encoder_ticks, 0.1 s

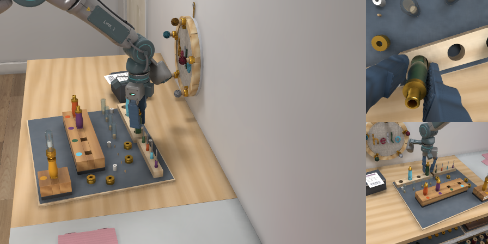R joints -26 61 71 0 48 46, 645 296 66, 0 0 -100, 34 94 0, 26. Torso joints 249. Base. Camera 625 -1000 822, 11 86 -51, 99 -10 4
1756,2739,2860,2047,2589,2570,26,249,0,0,2048

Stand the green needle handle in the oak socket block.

1756,2739,2860,2047,2589,2570,0,249,0,0,2048
